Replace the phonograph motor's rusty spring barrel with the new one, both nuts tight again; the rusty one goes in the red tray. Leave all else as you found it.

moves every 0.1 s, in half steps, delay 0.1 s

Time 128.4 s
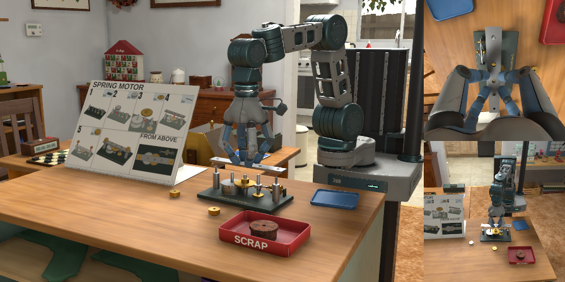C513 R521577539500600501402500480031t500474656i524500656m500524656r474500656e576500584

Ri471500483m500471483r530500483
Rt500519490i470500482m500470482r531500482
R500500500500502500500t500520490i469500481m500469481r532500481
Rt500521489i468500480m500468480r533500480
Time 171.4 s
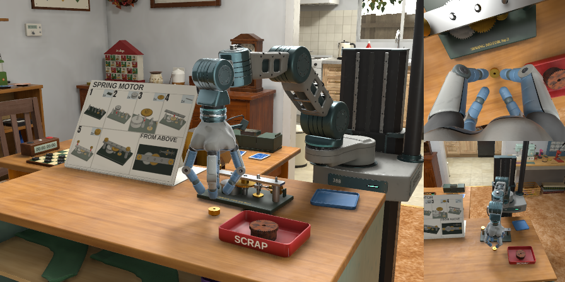C513 R501588513500600501495501400040t500470657i529500657m500529657r471500657e550520566

R502548500
R500544500
R500534500t500504500i497500500m500495500r504500500
R500520500
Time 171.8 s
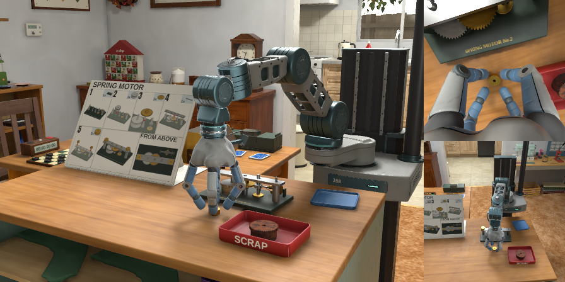C513 R501597513500600501495501400040t500471657i529500657m500529657r471500657e549521566

R500508500t500504500i497500500r504500500
R500502500t500504500i497500500m500495500r504500500
Rt500504500i497500500m500495500r504500500
Rt500504500i497500500m500495500r504500500
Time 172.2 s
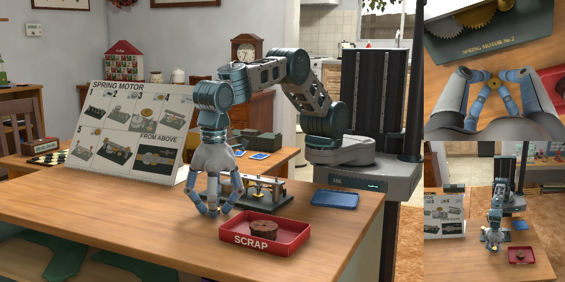C513 R501599513500600500495500400028t500476657i526500657m500523657r476500657e549521566

Rt500504500i497500500m500495500r504500500
Rt500502501i497500501m500500499r504500501
Rt500499500i497500500m500500499r504500500
Ri496500501r499500500
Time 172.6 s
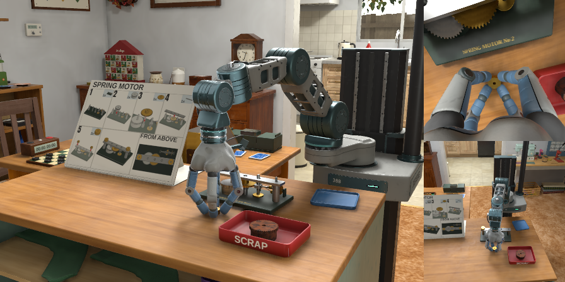C513 R501599513500600500495500400024t500479658i522500657m500521658r479500658e549521566

Rt500505498i496500498m500495498r506500497
Rt500513495i485500492m500483492r517500491
Rt500516493i479500488m500478489r523500488
hold
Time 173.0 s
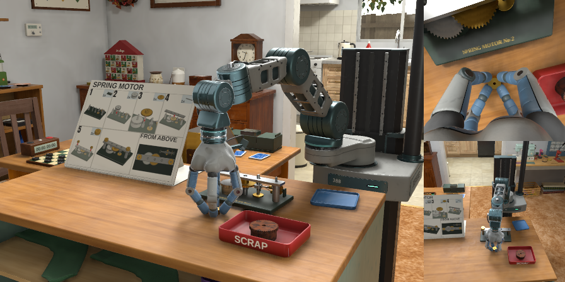C513 R501599513500600500495500400021t500480657i520500657m500520657r481500657e549521566

hold
hold
R500480500500488500500
R504460501500474500500
R513442505500444500500
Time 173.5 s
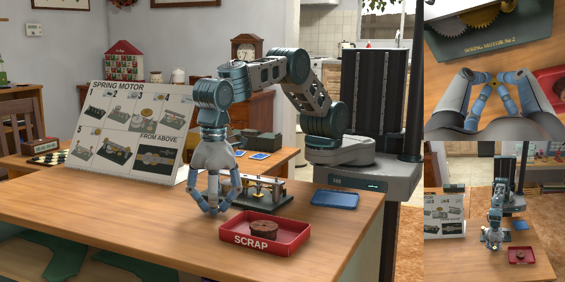C513 R501596513500600500501500400020t500480657i520500657m500520657r481500657e549521566

R524438510500416500500t500516492i478500488m500477487r524500487
R538440515500402500500t500517491i475500486m500474485r527500485
R549450517500400500500t500519490i473500484m500471483r529500483
R559460520500400500500
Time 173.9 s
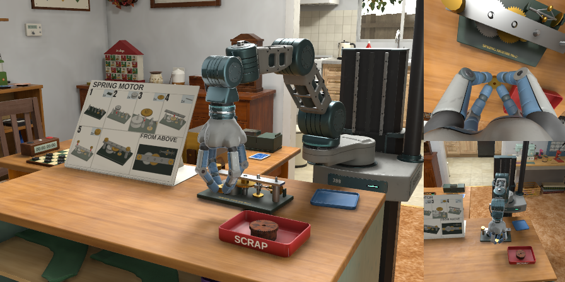C513 R507584515500600500557500418020t500481657i520500657m500519657r481500657e552515570

R565468523500400500500r529500482
R566474523502400498500
R566478523502400498500
R569484522500400500500
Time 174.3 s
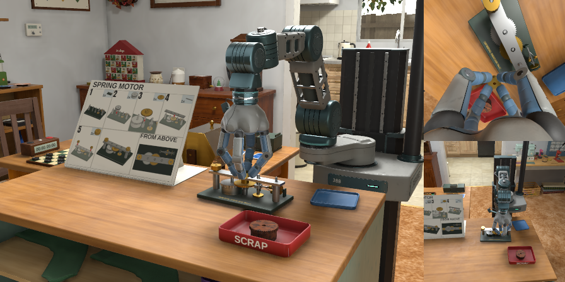C513 R521578520500600500597500477019t500481657i520500657m500519657r481500657e560507579

R568488526500400500500
R566494523502404498500
R559502520502414498500
R540512513500438498500
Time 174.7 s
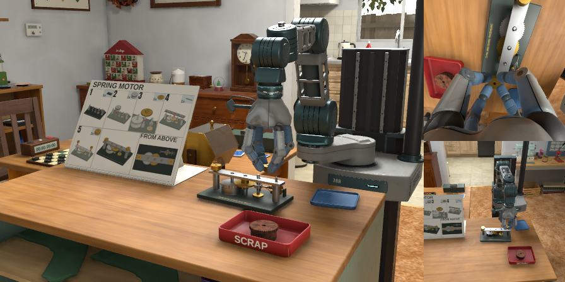C513 R535576525499600500589501546019t500481657i520500657m500519657r481500657e566502588

R519518508500464498500
R506514501500484500500
R502506500
Rt500514493i481501490m501479488r522501488
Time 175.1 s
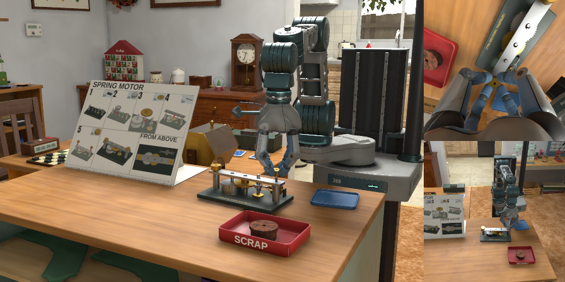C513 R539579526500600500575500566019t500481657i520500657m500519657r481500657e568501591

R500500500i482501491m501479489r521501489
Ri482501491m501479489r521501489
Ri481501490m501479488r521501488
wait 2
R500502500
R500506500i482501490m501479488r521501488
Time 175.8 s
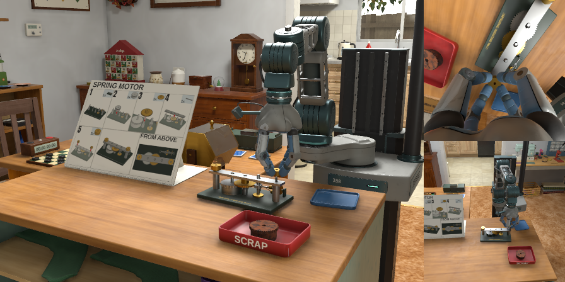C513 R539579526500600500576500565020t500481657i520500657m500519657r481500657e568501591

R500508500i482501490m501479488r521501488
R500508502i482501490m501479488r521501488
R500508502i482501491m501479488r521501488
R500510500i482501491m501479488r521501488
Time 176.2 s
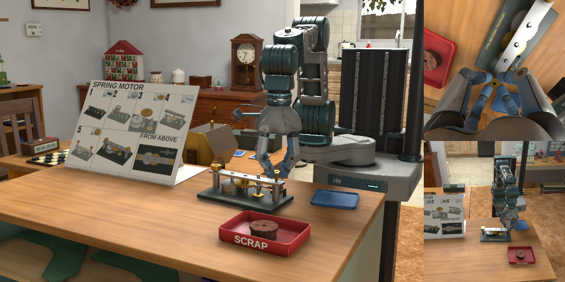C513 R539580526500600500576500565020t500481657i520500657m500519657r481500657e568501591

Ri482501491m501479488r521501488
R500502500i482501491m501479488r521501488
Ri480501490m502477488r522501488
Ri480501490m502477488r522501488
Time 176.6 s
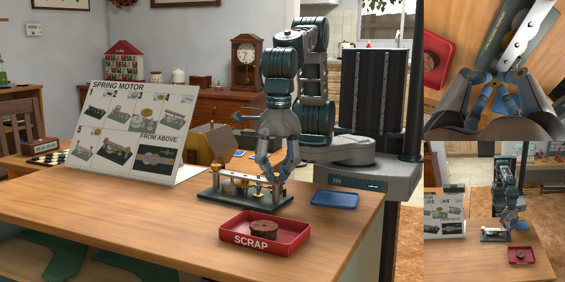C513 R539582526500600500576500565020t500481657i520500657m500519657r481500657e568501591

Ri482501491m502479488r521501489
R500500500500508500500i482501491m502479488r521501489
R500500500500546500500i482501491m502479488r521501489
R500502500500588500500i482501491m502479488r521501489
R500502500500610500500t500515492i480501490m502477487r522501487
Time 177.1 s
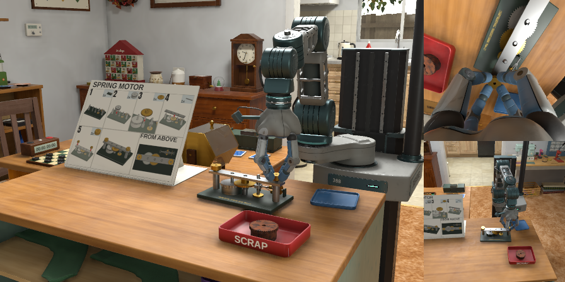C513 R539582526500600500584500555020t500481657i520500657m500519657r481500657e568501591

R500502500500614500500t500517491i478501488m502475485r525501485
R500502500500614500500t500519490i475501486m502472483r528501483
R500502500500614500500t500519489i474501485m502471482r529501482
R500502500500616498500i474501485m502471482r529501482
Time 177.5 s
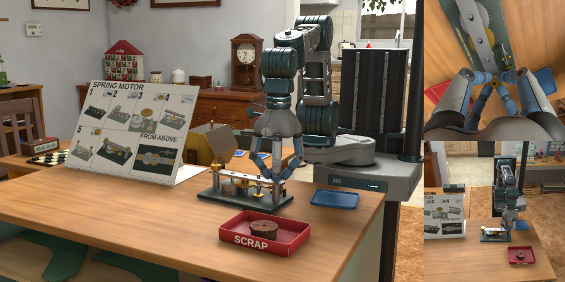C513 R539582526500600500597500477020t500481657i520500657m500519657r481500657e570500589

R502500500500616498500i474502485m502471481r529501482e505500495
R502500500500614500500i474502485m502471481r529501482
R502500500500614500500i474502485m502471482r529502482
R502500500500614500500i474502485m502471482r529502482
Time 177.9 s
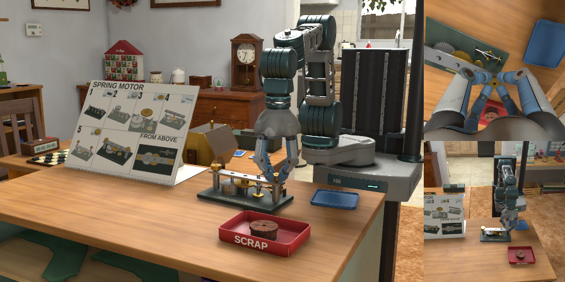C513 R539582526500600500548500412019t500481656i520500657m500519657r481500657e572500588

R502500498500614500500i475502486m502471482r529502482
R502500498500614500500i475502486m502471482r529502482
R500500498500614498500i475502486m502471482r529502482
R500500498500614498500i475502486m502471482r529502482
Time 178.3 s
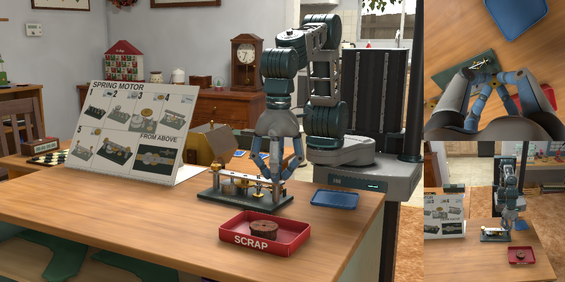C513 R539582526499600500467500405019t500481656i520500657m500519657r481500657e575500587

R502500498500614500500i475502486m502471482r529502482
R502500498500614502500i475502486m502471482r529502482
R500500498500614500500i475502486m502471482r529502482
R500500498500614500500i475502486m502471482r529502482
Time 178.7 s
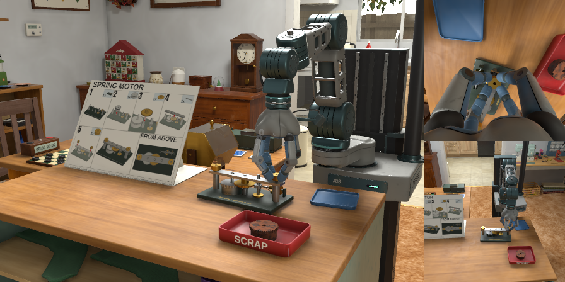C513 R539582527500600500408500460019t500481656i520500657m500519657r481500657e578499584

R500500498500614500500i475502486m502471482r529502482
R500500498500616500500i475502486m503471482r529502482
R500500498498616500500i475502486m503471482r529502482
R500500498500614502500i475502486m503471482r529502482
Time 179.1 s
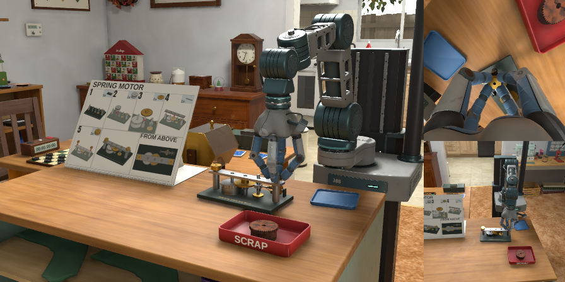C513 R539582527500600501409500541019t500481656i520500657m500519657r481500657e581500582

R500500498500614502500i475502486m503471482r529502482
R500500498500614500500i475502485m503471481r529502482
R500500498500614500500t500514493i480502490m502477487r522502487
R498500498500614500500t500505498i493501497m501492496r508501496
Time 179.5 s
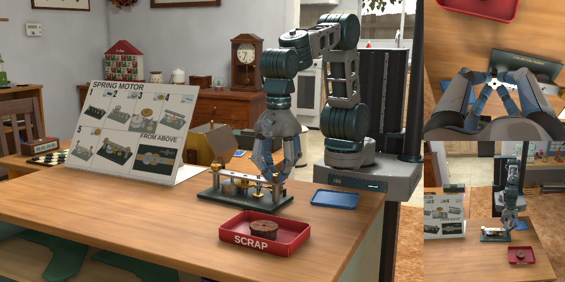C513 R539582526500600500469500595019t500481656i520500657m500519657r482500657e584500580

R500500498500608502500t500499500i501500500m500501500r499500500
R500500500500570502500t500497500i503500500m500503500r497500500
Rt500495500i505500500m500505500r495500500
Rt500493500i506500500m500506500r492500500
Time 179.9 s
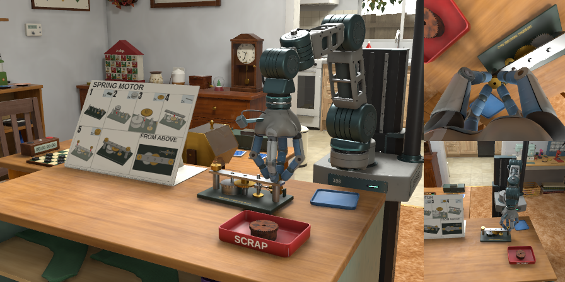C513 R539582526500600500539500592024t500479657i522500657m500522657r479500657e587500578

hold
Rr496500500
R500500500500476500500i501500500e488498506
R498500500500432500500
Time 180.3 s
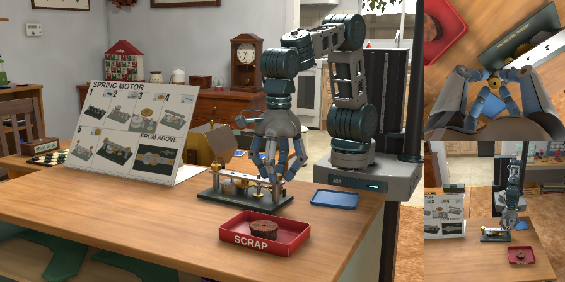C513 R539582526500600500540500592036t500472657i528500657m500527657r472500657e587500578

R498500500500398500500
R500500500500386500500
R500500500500384500500
R500500500500386498500
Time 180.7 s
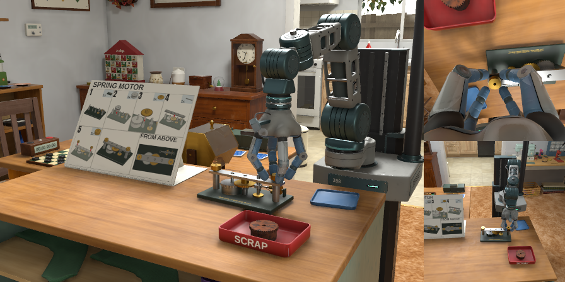C513 R539582526499600500478500598037t500472657i528500657m500528657r472500657e584499580

R500500500500386498500
R500500500500386500500t500500501
R500500502500386500500
R500500500500386500500
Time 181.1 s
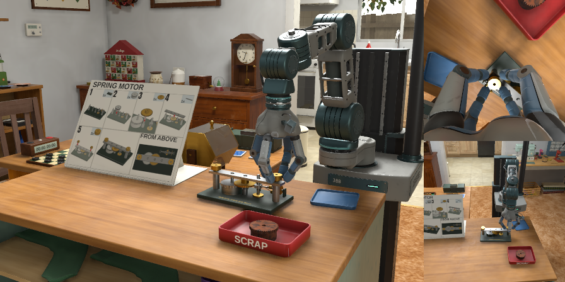C513 R539582526500600500413500549037t500472657i528500657m500528657r472500657e581499582

R500500500500386500500
R500500500500386500500
R500500500500386500500
R500500500500384498500
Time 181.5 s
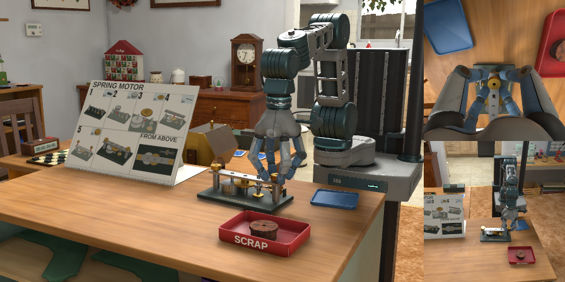C513 R539582526500600500405500469037t500472658i528500657m500528657r472500657e578499584

R500500500500384498500
R500500500500386500500
R500500500500386500500
R500500500500386500500
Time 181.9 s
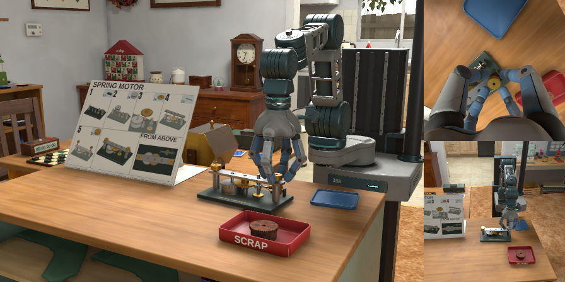C513 R539582526500600500460500408037t500472658i528500657m500528657r472500657e575499586

R498500500500386500500
R500500500500386500500
R500500500500386500500
R500500500500386500500
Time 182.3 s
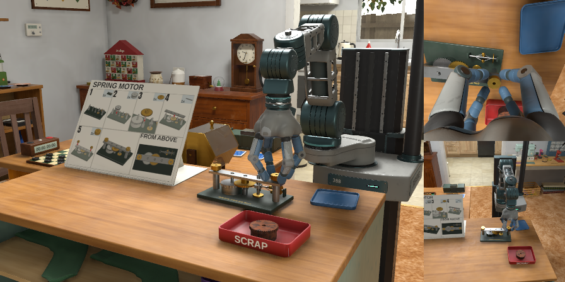C513 R539582526500600500541500409037t500472658i528500657m500528657r472500657e572500588

R500500500500386500500
R500500500500386500500
R500500500500386500500
R500500502498386500500
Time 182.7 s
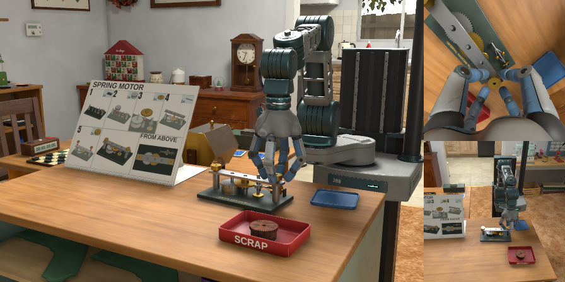C513 R539582526500600500595500469037t500472658i528500657m500528657r472500657e570501589

R500500500498386500500t500506500i495500500m500496500r505500500
R500498500500388500500
R502500500500414500500t500506499i495500500m500496500r505500500
R502500500500454500500t500506499i495500500m500495500r505500500
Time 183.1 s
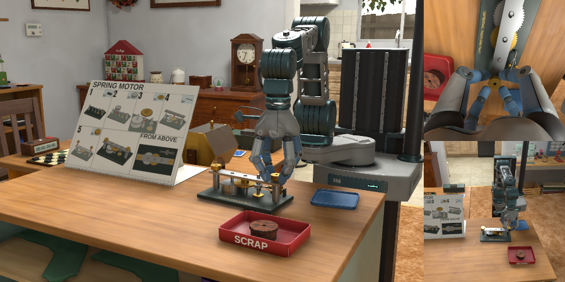C513 R539582526500600500587500549030t500476658i525500657m500525657r475500657e568501590

R500500500500510502500t500503500i495500500r505500500
R500500500500566500500t500501500i499500500m500495500r505500500
R500500500500602500500t500503498i495500498m500496498r504500498
R500500500500614500500t500508496i488500494m500490495r509500495
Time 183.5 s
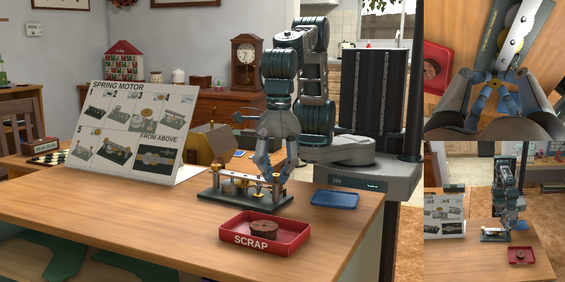C513 R539582526500600500588500548024t500479658i523500658m500522658r479500658e568501590

R500500500500616500500t500512494i482500491m500484491r516500491
R500500500500616500500t500512494i482500490m500484491r517500491
R500498500500614500500i483500491r516500492
R500498500500614500500t500511495m500485492e507498497
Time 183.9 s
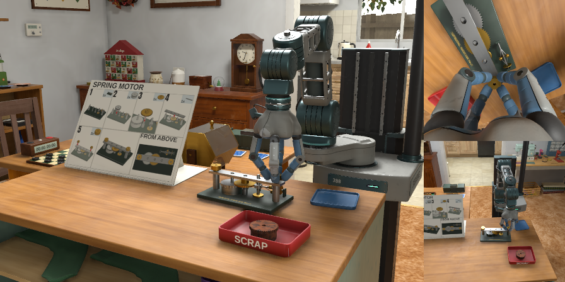C513 R539583526500600500594500467020t500480657i520500657m500520656r481500657e570500589

R500498500500614500500
R500498500500616500500
R502498498500616500500
R502498498500614500500
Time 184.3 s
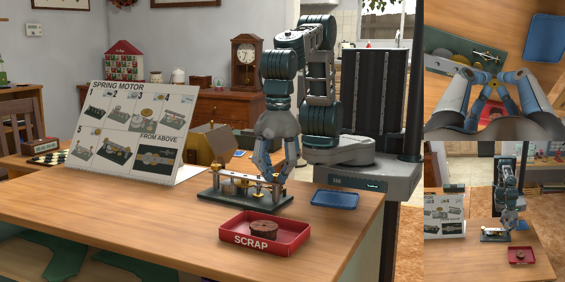C513 R539583526500600500539500408020t500480657i520500657m500520656r481500657e572500588

R500498498500614500500
R500498498500614500500
R500498498500614500500
R500498498500614500500
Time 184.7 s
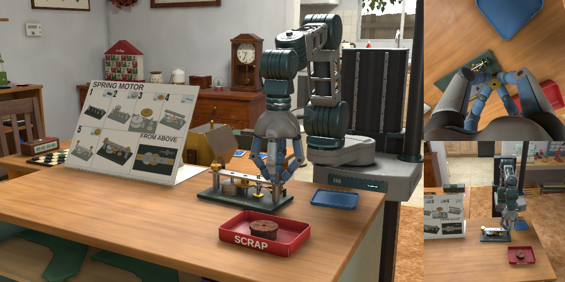C513 R539583526500600500458500409020t500480657i520500657m500520656r481500657e575500586

R500498498500614500500
R500498498498614500500
R500498498498614500500
R500498498500614500500
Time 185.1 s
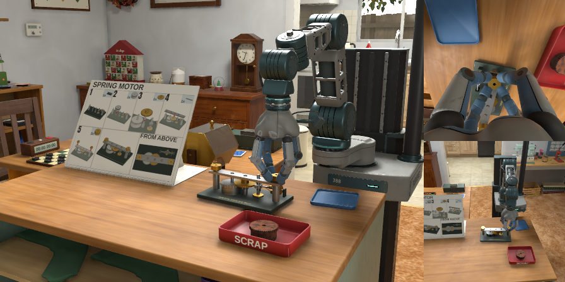C513 R539583526500600500405500470020t500480657i520500657m500520656r481500657e578499584

R500498498500614500500
R500498498500614502500
R500498498500614502500
R500498498500616500500
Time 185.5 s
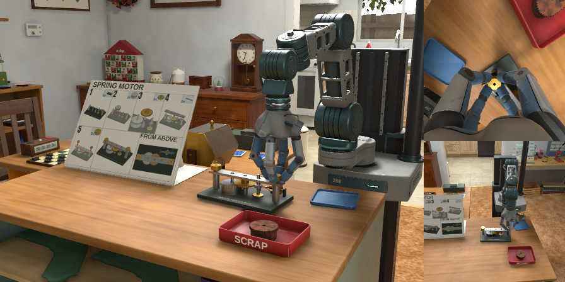C513 R539583526500600500414500550020t500480657i520500657m500520656r481500657e581499582

R500498498500616500500
R500498498500614500500
R500498498500614500500t500505497i491499496m500492496r508499496
R500498498500614500500t500499500i499500500m500499500r499500500
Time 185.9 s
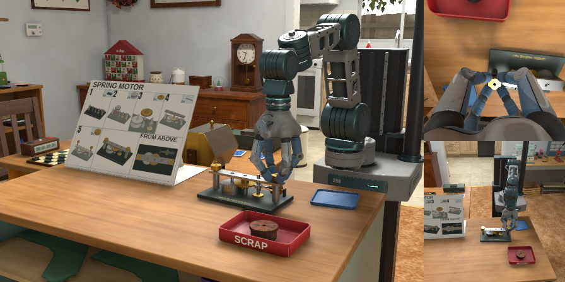C513 R539583526501600500480500598020t500481657i520500657m500520656r481500657e584500579

R500498500500590502500t500498500i502500500m500502500r498500500
R500498500500546502500t500496500i504500500m500504500r496500500
Rt500494500i506500500m500506500r494500500
Ri506500500m500506500r494500500
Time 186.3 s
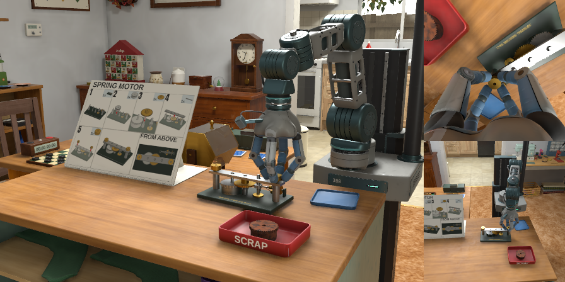C513 R539583526500600499540501592026t500478657i523500657m500523657r478500657e587500578

Ri504500500m500503500
R500500500500492500500i501500500
R500500500500452500500e486500507
R500500500500410500500
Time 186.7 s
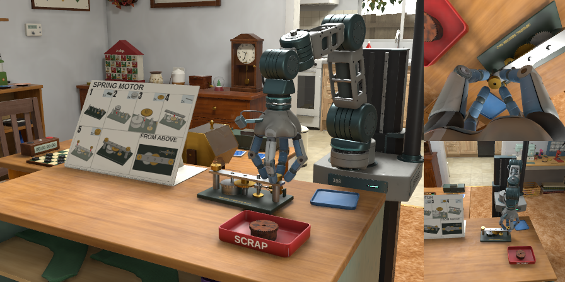C513 R539583526500600500539501592036t500473657i528500657m500528657r472500657e587500578

R498500502500390500500
R500500500500386500500
R500500500500386500500t500499500
R500500500500386500500
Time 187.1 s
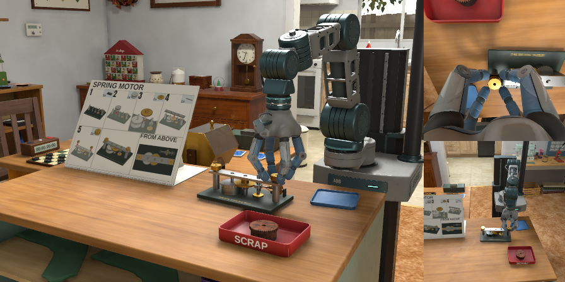C513 R539583526500600500468500595036t500473657i528500657m500528657r472500657e584500580

R500500500500386500500
R500500500500386500500
R500500500500386500500
R500500500500386500500
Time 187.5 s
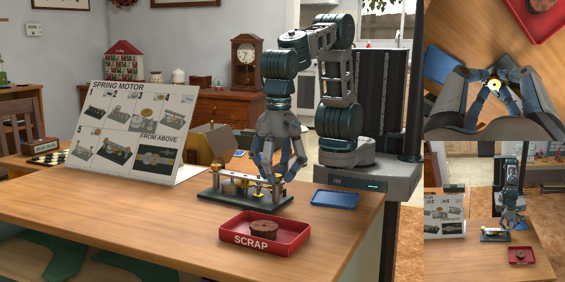C513 R539583526500600500408500540037t500472657i528500657m500528657r472500657e581499582

R500500500502386500500
R500500500502386500500
R500500500500386500500
R500500500500386498500
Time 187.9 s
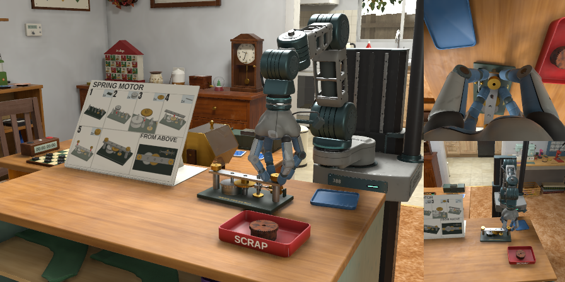C513 R539583526500600500409500459037t500472657i528500657m500528657r472500657e578499584

R500500502500386500500
R500500500500384500500
R500498500500384500500
R500500500500386500500
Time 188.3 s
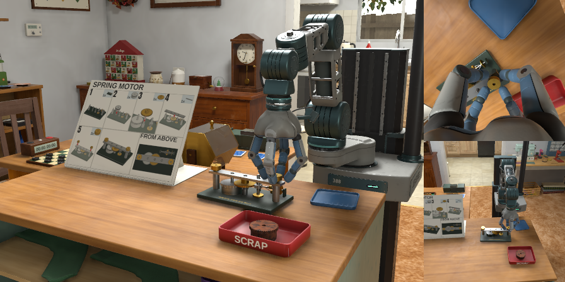C513 R539583526500600500469500405037t500472657i528500657m500528657r472500657e575500586

R500500500500386500500
R500500500500386500500
R500500500500386500500
R500500500500386500500
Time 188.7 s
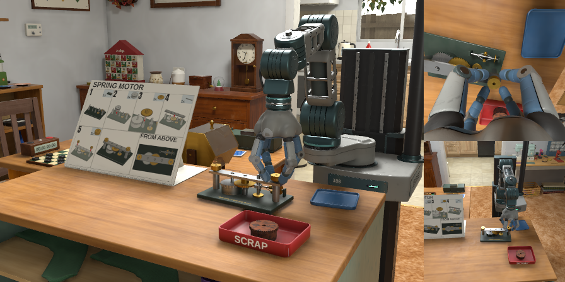C513 R539583526500600500550500413037t500472657i528500657m500528657r472500657e572500588

R500500500500386500500
R500500500500386500500
R500498500500386500500
R500500500500386500500t500504500i495500500m500496500r504500500
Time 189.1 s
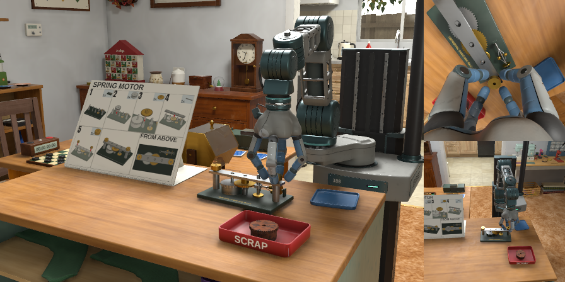C513 R539583526500600500598500479037t500472657i528500657m500528657r472500657e570501589

R500500500500388500500
R500500500500396500500i495500500r504500500
R500500502498432500500t500504500i495500500m500496500r504500500
R500500500498480500500i495500500r504500500
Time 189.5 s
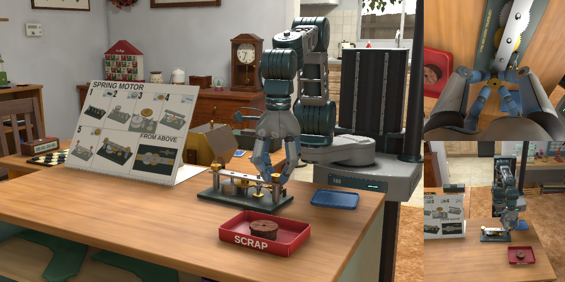C513 R539583526500600501583500556030t500476657i523500657m500524657r476500657e568501590

R500500500500540500500t500504501i501500500m500496501r504500501
R500500498500588500500t500504500m500496500r505500500
R500500500500610500500t500501499i494500497m500497498r503500498
R500500500500616500500t500505497i485500494m500490495r509500495
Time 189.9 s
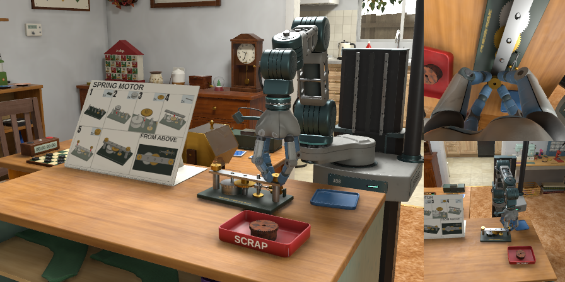C513 R539583526500600500592500539023t500479658i523500658m500522658r479500658e568501590

R500500500500616500500t500510495i479500491m500484492r515500492e505498497
R500498500500614500500t500511494m500483491r517500491
R500498500500614500500t500510495i481500491m500484492
R500498500500616500500
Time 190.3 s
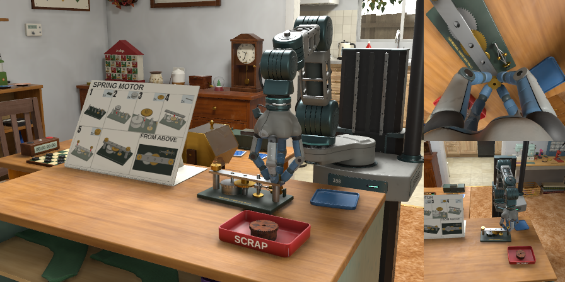C513 R539583526500600500591500458021t500480657i520500657m500520657r480500657e570500590

R500498500500614500500r516500492
R500498500500614500500
R500498500500614500500
R500498498500616500500
